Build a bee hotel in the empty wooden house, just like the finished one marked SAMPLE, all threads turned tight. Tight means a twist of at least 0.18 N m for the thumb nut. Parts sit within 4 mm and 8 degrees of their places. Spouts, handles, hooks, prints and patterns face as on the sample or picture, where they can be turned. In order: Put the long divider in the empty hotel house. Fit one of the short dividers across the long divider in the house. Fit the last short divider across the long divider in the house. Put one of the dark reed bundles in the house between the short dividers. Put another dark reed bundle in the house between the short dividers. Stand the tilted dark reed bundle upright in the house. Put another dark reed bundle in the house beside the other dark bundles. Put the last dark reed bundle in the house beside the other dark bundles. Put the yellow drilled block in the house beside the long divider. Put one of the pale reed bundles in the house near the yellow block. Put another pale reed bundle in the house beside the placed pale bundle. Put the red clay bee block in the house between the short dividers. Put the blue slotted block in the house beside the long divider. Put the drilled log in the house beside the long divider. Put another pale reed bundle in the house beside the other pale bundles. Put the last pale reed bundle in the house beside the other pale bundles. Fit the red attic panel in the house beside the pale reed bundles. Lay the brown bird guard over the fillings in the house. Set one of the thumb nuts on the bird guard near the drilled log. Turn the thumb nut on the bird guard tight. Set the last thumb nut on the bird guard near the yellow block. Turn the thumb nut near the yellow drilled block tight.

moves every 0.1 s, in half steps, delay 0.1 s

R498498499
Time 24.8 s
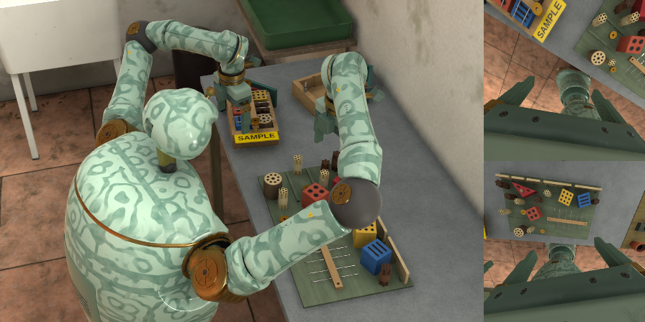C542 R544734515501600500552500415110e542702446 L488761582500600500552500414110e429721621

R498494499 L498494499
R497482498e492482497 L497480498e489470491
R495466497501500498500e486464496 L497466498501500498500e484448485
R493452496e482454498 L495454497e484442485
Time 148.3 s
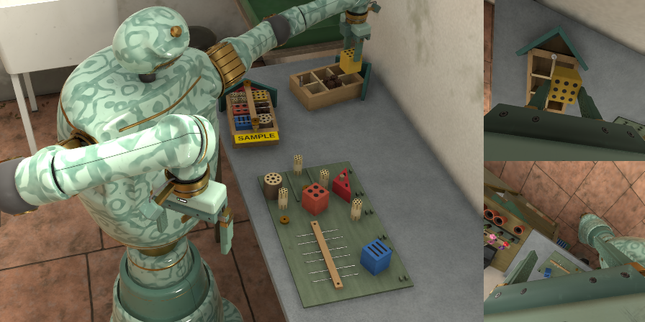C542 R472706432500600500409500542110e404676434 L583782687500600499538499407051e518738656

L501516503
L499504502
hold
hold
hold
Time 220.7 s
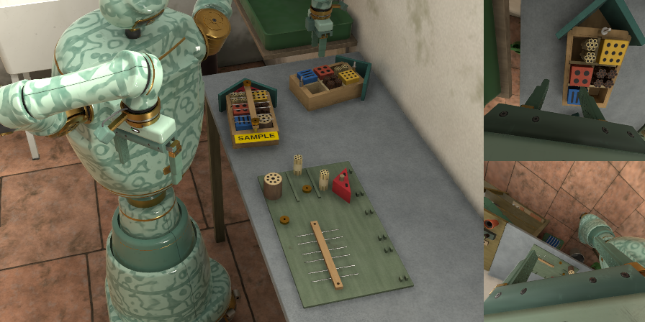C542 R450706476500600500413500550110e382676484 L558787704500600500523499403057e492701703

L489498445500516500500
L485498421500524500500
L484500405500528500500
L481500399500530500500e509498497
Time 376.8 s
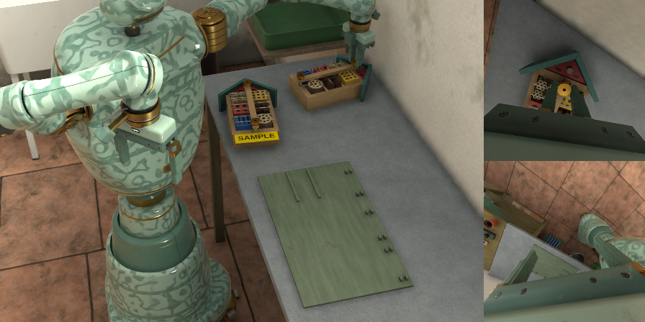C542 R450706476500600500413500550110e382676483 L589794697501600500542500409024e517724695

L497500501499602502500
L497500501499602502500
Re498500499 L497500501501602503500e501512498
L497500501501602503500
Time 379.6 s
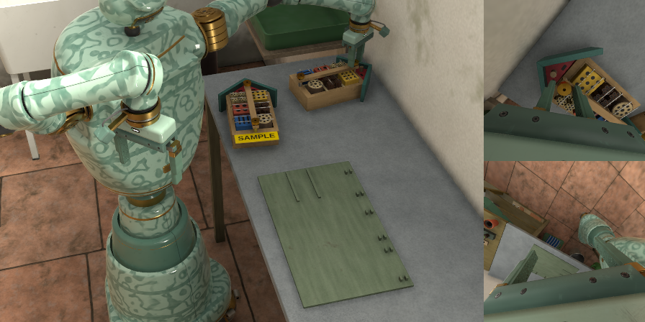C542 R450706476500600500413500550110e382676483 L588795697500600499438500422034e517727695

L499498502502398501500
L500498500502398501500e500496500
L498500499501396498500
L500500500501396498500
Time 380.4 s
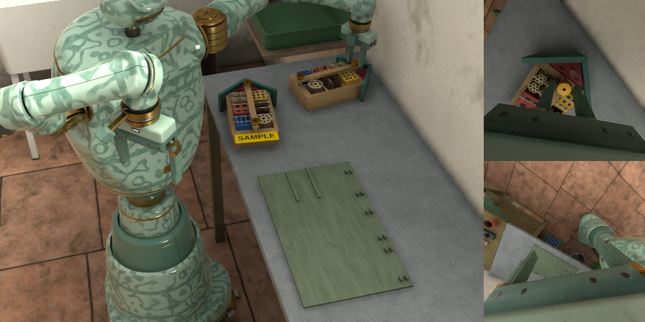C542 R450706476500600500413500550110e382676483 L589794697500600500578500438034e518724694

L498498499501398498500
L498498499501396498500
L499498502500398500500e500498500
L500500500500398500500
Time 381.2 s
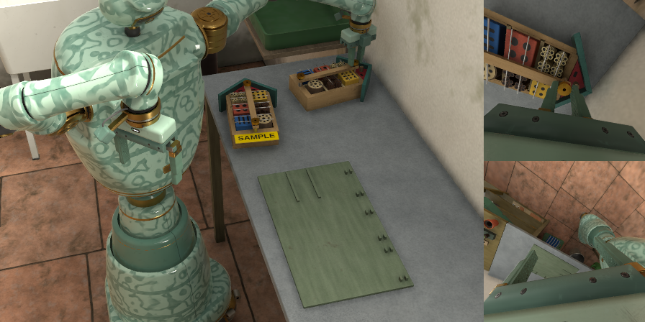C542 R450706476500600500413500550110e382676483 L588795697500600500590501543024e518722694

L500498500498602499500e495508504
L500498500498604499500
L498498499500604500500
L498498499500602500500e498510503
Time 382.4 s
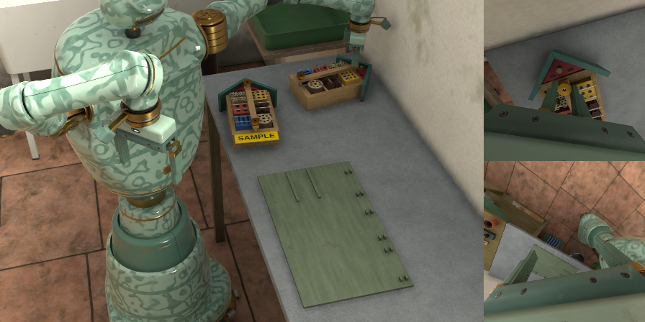C542 R450706476500600500413500550110e382676483 L589795697501600500468500405024e517726695

L497500501499602502500
L497500501499602502500
L497500501501602503500
L498500499501602503500e502512497
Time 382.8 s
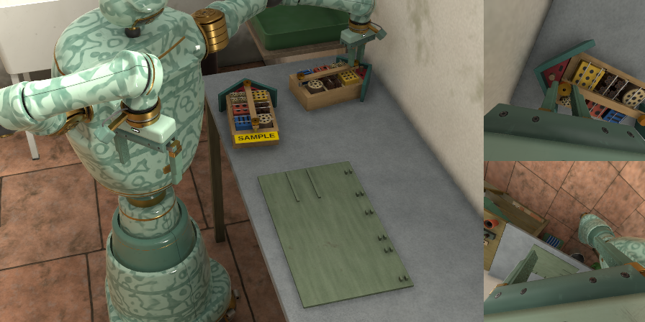C542 R450706476500600500413500550110e382676483 L589795697501600500410501456024e516727695

L498500499501602503500
L498500499499602502500
L498500499501604503500
L498500499501602503500e501510496
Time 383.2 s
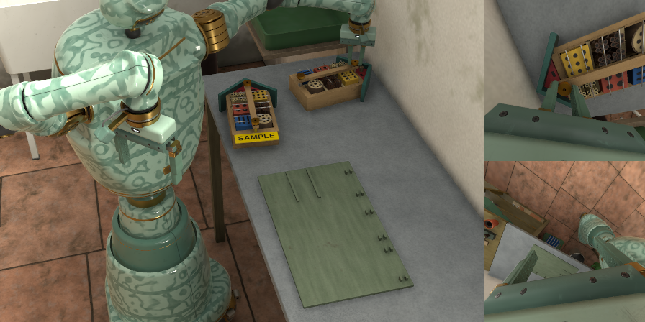C542 R450706476500600500413500550110e382676483 L588794697501600500405501532024e516729695

L498500499501594503500
L500500500501560503500
hold
hold
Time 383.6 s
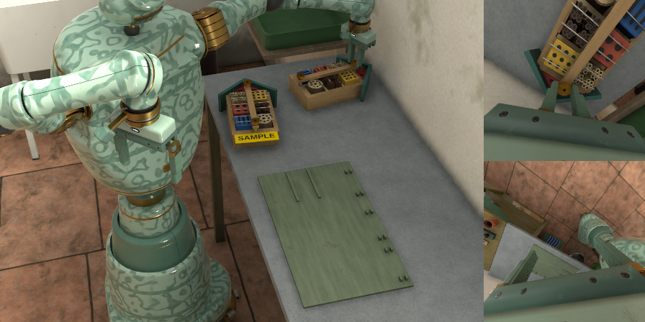C542 R449706476500600500413500550110e382676483 L588794697501600500436501577024e516731695

L498500499501500503500
L498500499501492503510
L500500500501456503500
L500500500501418503500
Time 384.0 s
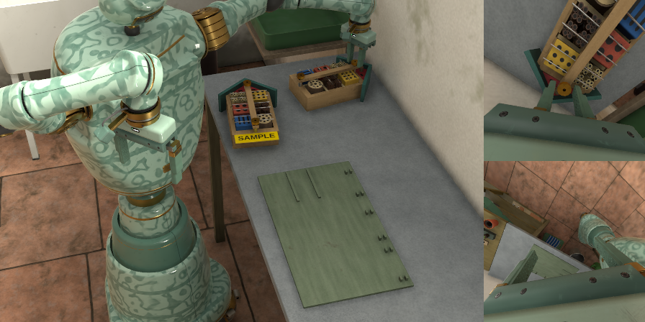C542 R450706476500600500413500550110e382676483 L588795697501600500432501573034e516731695

L500498500500400500500e500496500
L499498502500398500500
L497498501502398501500
L498498499502398501500
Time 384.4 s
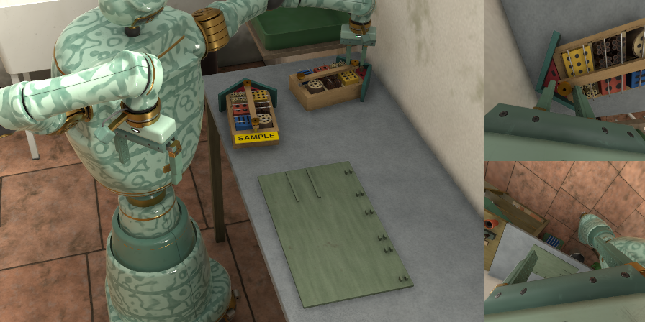C542 R450706476500600500413500550110e382676483 L588795697500600500400500507034e516729695

L500500500500398500500e498498499
L500500500500398500500
L499500502500398500500
L499498502501398498500
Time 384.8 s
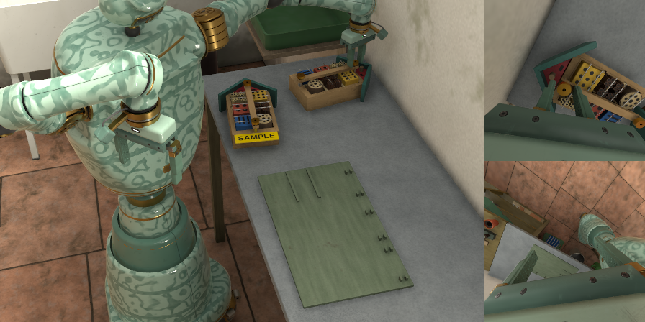C542 R450706476500600500413500550110e382676483 L588795697500600500424500435034e517728695

L500498500501396498500
L498498499500398500500e503496499
L500498500500398500500
L500500500500398500500
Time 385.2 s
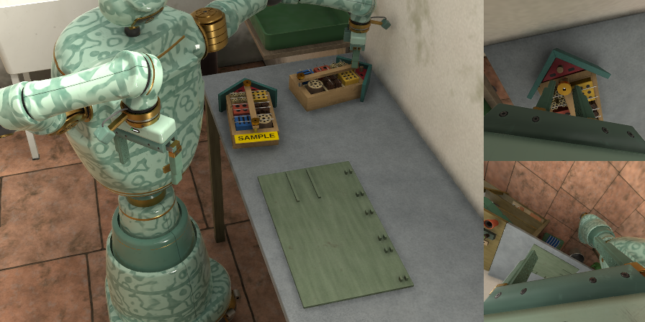C542 R450706476500600500413500550110e382676483 L588794697500600500492500400034e517726695

L500500500500398500500
L499498502500398500500e502498501
L499498502500398500500
L500500500500398500500
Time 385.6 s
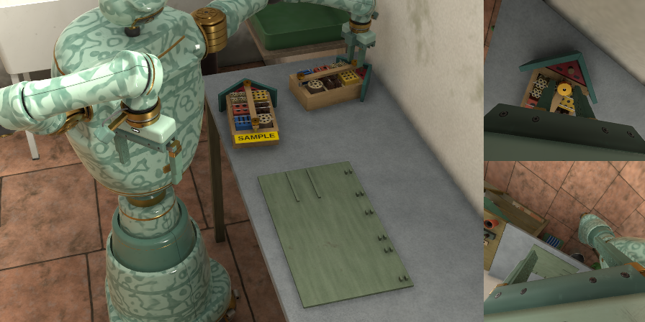C542 R450706476500600500413500550110e382676483 L588794697500600500565500424034e517724695

L498500499500398500500
L498498499501398498500e499494502
L499498502501398498500
L499498502500396500500
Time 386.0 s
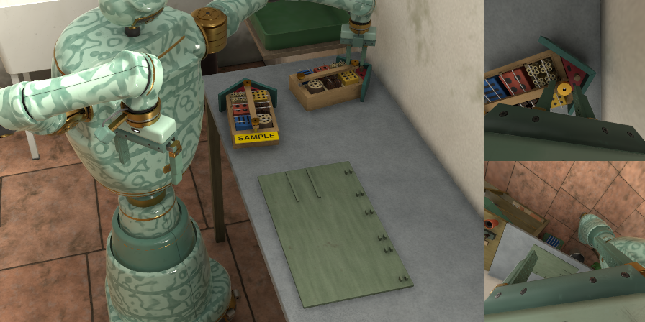C542 R450706476500600500413500550110e382676483 L588795697500600500600500491034e518723694

L500498500500396500500e503498499
L500500500500412500482
L500500500500486500500
L497500501500562500500
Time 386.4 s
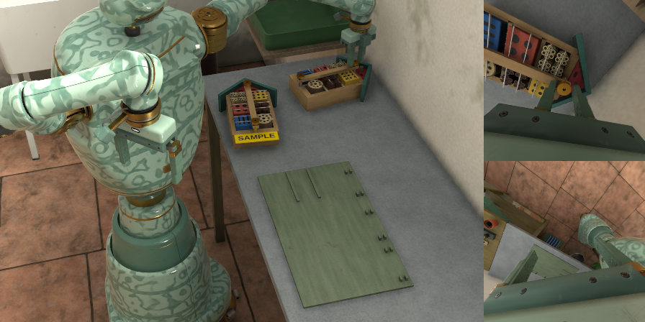C542 R450706476500600500413500550110e382676483 L588795697500600499584500554024e518722694

L498500499500596500500
L498500499500604500500e495512504
L498500499500604500500
L498500499500604500500
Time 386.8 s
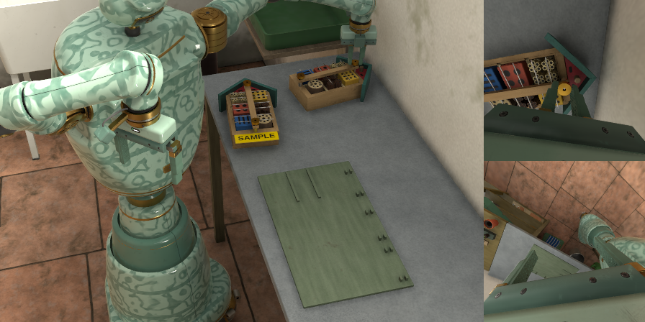C542 R450706476500600500413500550110e382676483 L589795697500600500599500486024e518723694

L498500499500604500500
L498500499499602502500
L498500499499602502500
L497500501499602502500e499510502
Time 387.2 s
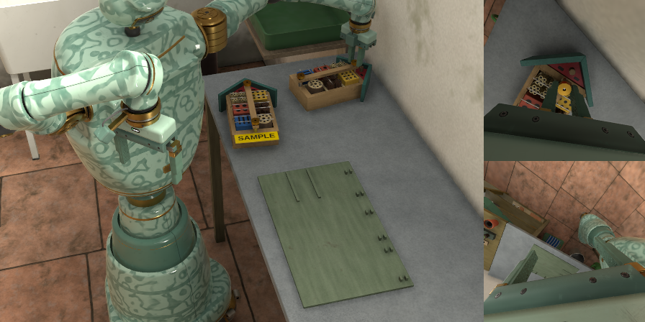C542 R450706476500600500413500550110e382676483 L589795697500600500560500420024e517724695

L497500501499602502500
L498500499499602502500
L498500499499604502500
Re498500499 L498500499499604502500e500512500
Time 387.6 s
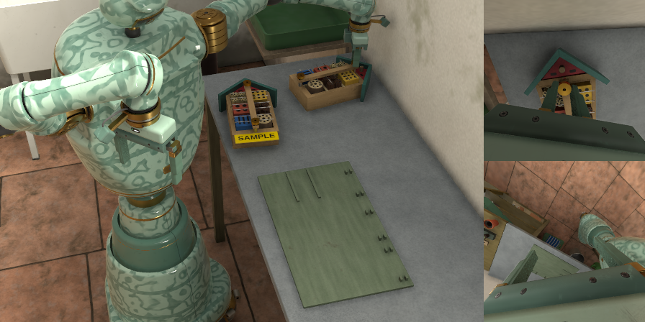C542 R450706476500600500413500550110e382676483 L589795697501600500487500401024e517725695

L498500499499602502500
L497500501499602502500
L497500501499602502500
L497500501499602502500e501508498
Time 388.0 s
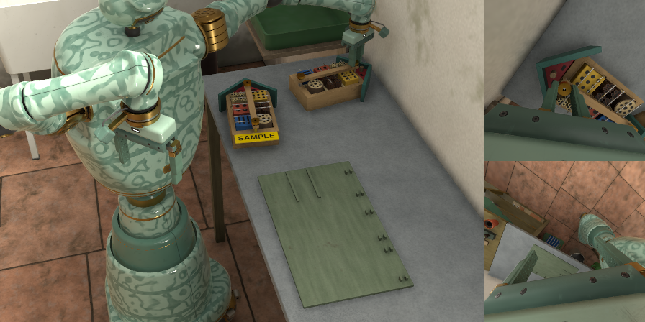C542 R450706476500600500413500550110e382676483 L589795697501600500420500440024e517727695

L498500499499602502500
L498500499499602502500
L498500499499602502500e504512498
L498500499499602502500
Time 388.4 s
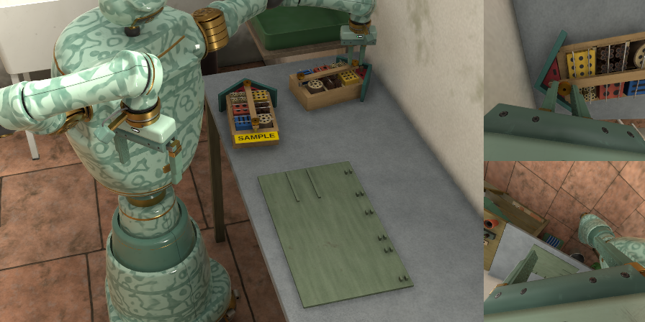C542 R450706476500600500413500550110e382676483 L589795697501600500401501513024e516728695

L498502499499604502500
L498502499499596502500
L498502499501560503500
hold
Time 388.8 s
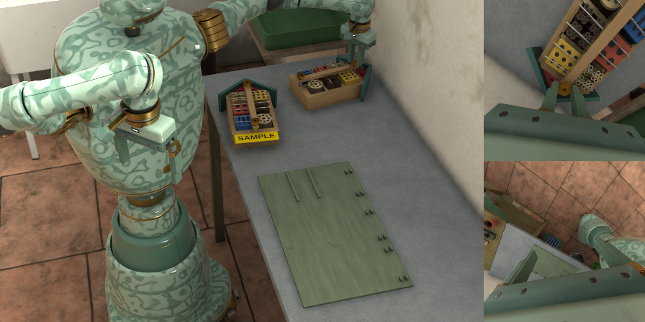C542 R450706476500600500413500550110e382676483 L588794697501600500434501575024e516730695

hold
hold
L500500500500500500500
hold
hold
hold
L500500500500500500500
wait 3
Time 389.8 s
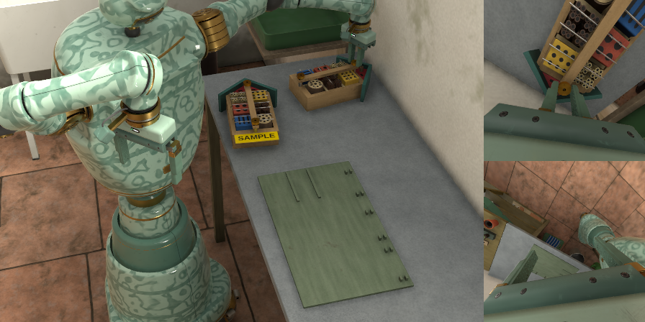C542 R450706476500600500413500550110e382676483 L588794697501600500437501578024e516730695

L500500500501454503511
L498500499501408503500
L498500499500394500500
L499500502500394500500e500494500
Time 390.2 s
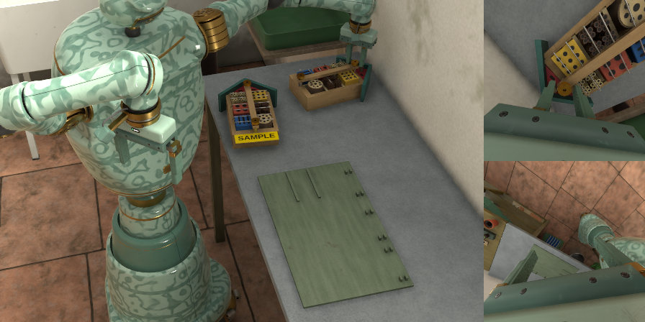C542 R450706476500600500413500550110e382676483 L588795697500600500410500543035e517729695

L499498502500394500500
L500498500502394501500
L500500500502394501500e499496497
L500500500501394498500
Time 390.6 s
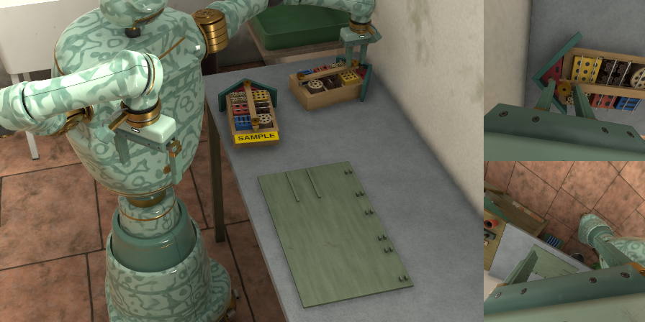C542 R450706476500600500413500550110e382676483 L588795697500600500406500465035e517727695

L499498502501394498500
L497498501500394500500
L498498499500392500500
L500500500500394500500e502496501
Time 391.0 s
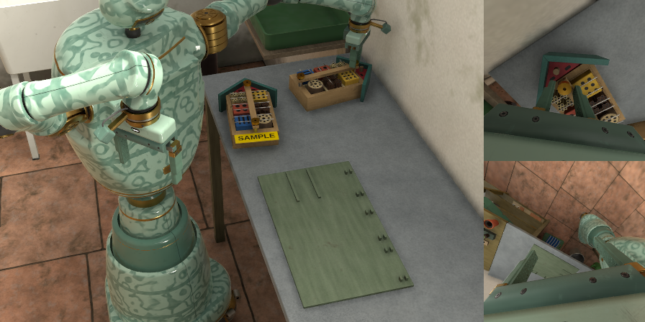C542 R450706476500600500413500550110e382676483 L588795697500600500462500408035e517725695

L500500500500394500500
L500498500500394500500
L499500502500394500500
L500500500501394498500e499498502
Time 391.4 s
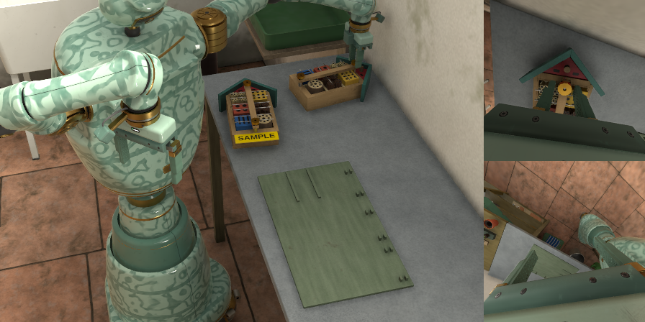C542 R450706476500600500413500550110e382676483 L588795697500600500540500408035e518724694

L500498500501394498500
L499498502500394500500
L497498501500394500500
L498498499500408500481
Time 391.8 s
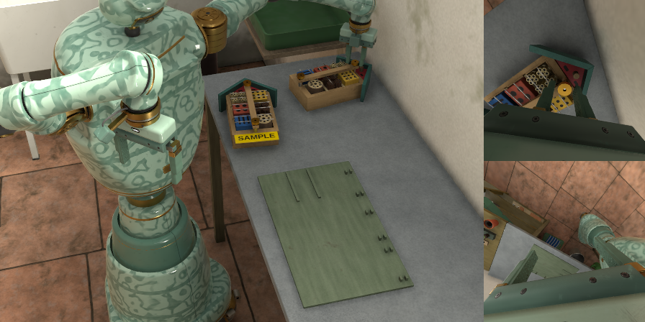C542 R450706476500600500413500550110e382676483 L588795697500600500594500466035e518722694

L500500500500482500500e500502500
L500500500500564500500
L500500500500602500500
L500500500500608500500e498510503
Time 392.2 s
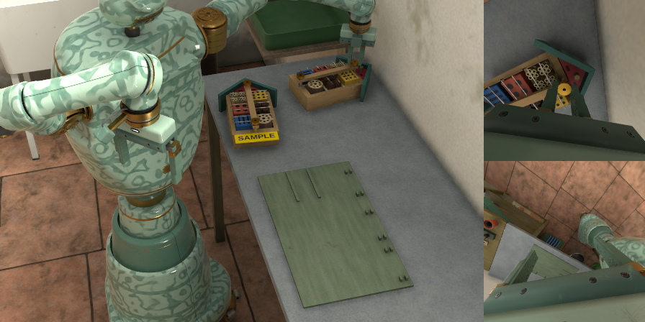C542 R450706476500600500413500550110e382676483 L588795697500600500592500462024e518722694

L500500500500482500500
hold
L500500500500474500504
hold
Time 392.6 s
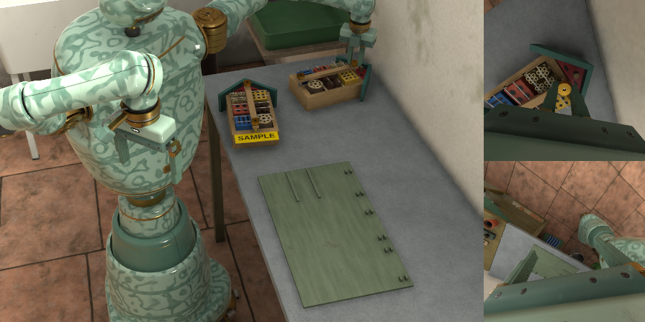C542 R450706476500600500413500550110e382676483 L588795697500600500591500459023e518722694

hold
L500502500
L500504500500500500500
L500506500500504500500
L500506500500510500500
L500506500500512500500
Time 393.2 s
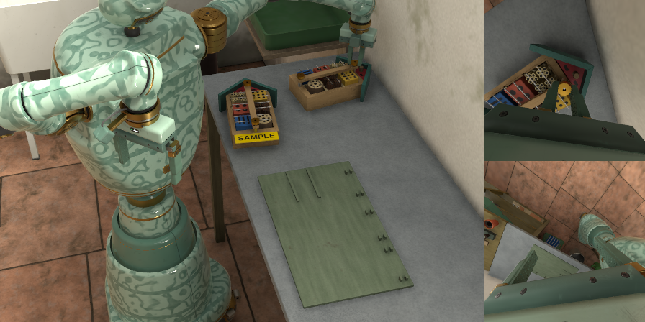C542 R449706476500600500413500550110e382676483 L588795697500600500591500458023e518722694

L500506500500512500500
L500506500500510500500
L500506500500508500500
L500506500500508500500
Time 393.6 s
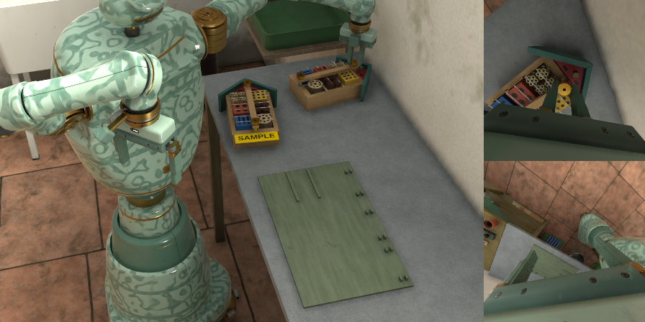C542 R449706476500600500413500550110e382676483 L588795697500600500588500452023e518723694

hold
L500506500499506502500
L500506500499506502500
L500506500500506500500
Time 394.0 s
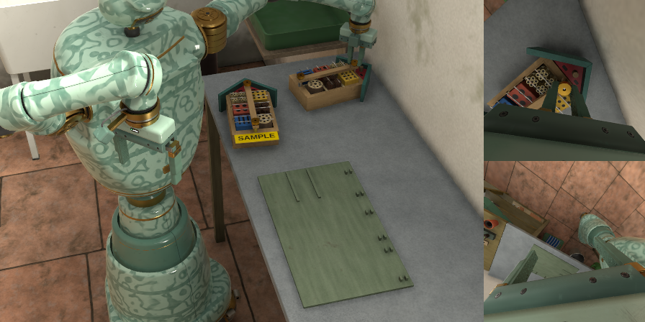C542 R449706476500600500413500550110e382676483 L588795697500600500586500450023e518723694

L500506500500508500500
hold
L500506500500506500500
L500506500500506500500
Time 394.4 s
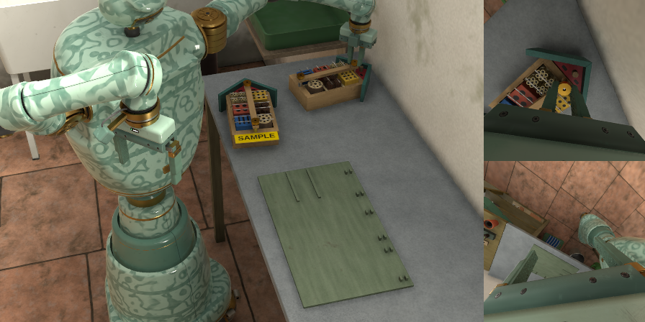C542 R449706476500600500413500550110e382676483 L588795697500600500585500447023e518723694

L500506500500508500500
hold
L500506500500506500500
L500506500500506500500
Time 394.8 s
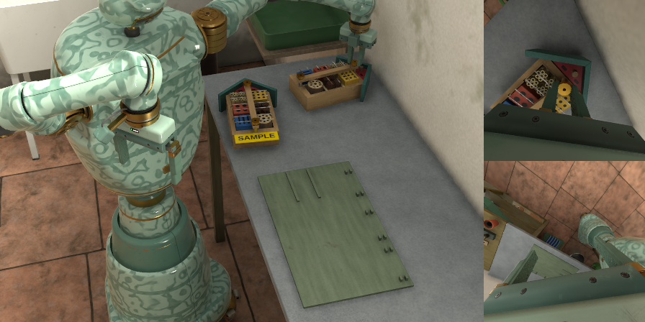C542 R449706476500600500413500550110e382676483 L588795697500600500583500445023e518723694

L500506500500508500500
hold
L500506500499506502500
L500506500499508502500
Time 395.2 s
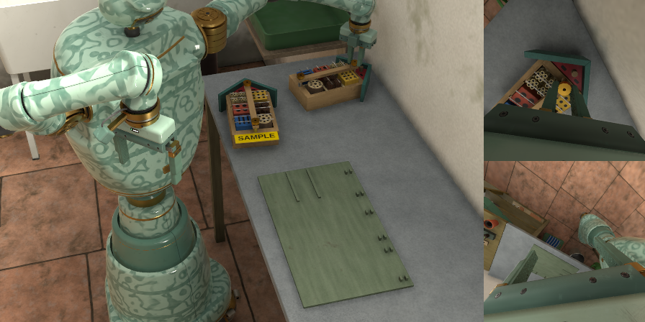C542 R449706476500600500413500550110e382676483 L588795697500600500582500443023e518723694

L500506500500508500500
L500506500500506500500
L500506500500506500500
L500506500500508500500
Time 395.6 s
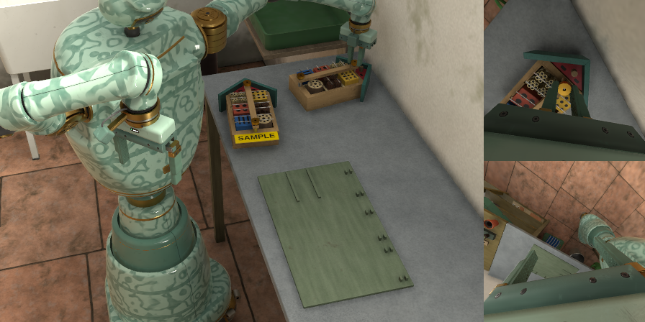C542 R449706476500600500413500550110e382676483 L588795697500600500580500440023e518723694

L500506500500508500500
hold
L500506500500506500500
L500506500500508500500
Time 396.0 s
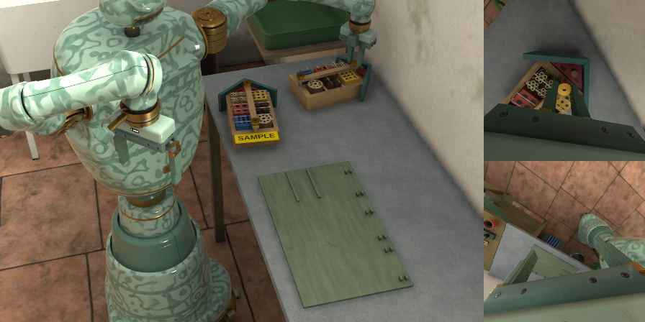C542 R449706476500600500413500550110e382676483 L588795697500600500579500438023e518723694

L500506500500508500500
L500506500500508500500
L500506500499508502500
L500506500499508502500
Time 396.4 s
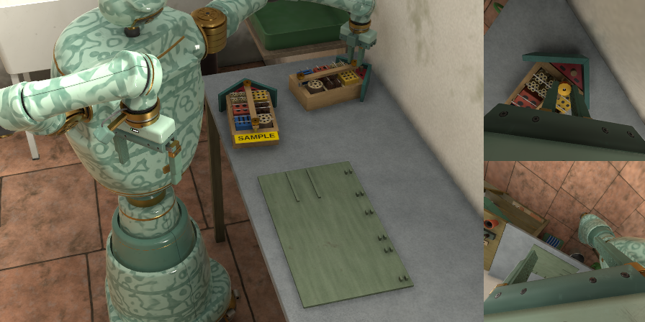C542 R449706476500600500413500550110e382676483 L588795697500600500577500436023e518723694

L502500501500498500500
hold
hold
L500500500
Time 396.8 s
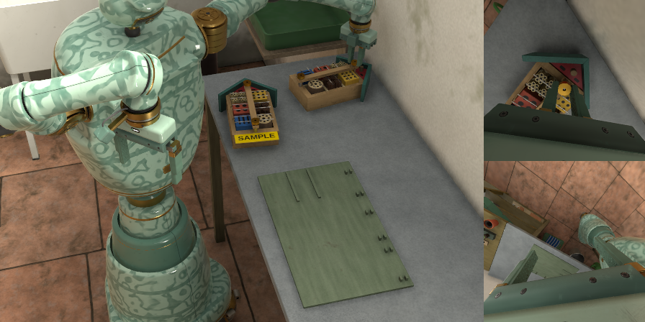C542 R449706476500600500413500550110e382676483 L588795697500600500577500436023e518723694

hold
L500500500500500500514
hold
hold
hold
